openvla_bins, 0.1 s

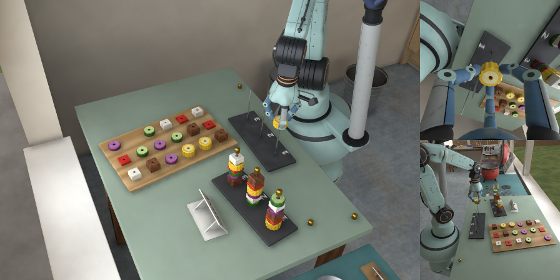R 220 -62 1362, 0 71 70, -90 30 -30, 38, tips 0 -26 146, 24 13 146, -23 14 146. Base. Camera 1054, 2 -73 -69

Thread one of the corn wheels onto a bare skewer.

128 134 134 128 128 128 42 128 128 128 128 128 128 128 128 128 128 128 128
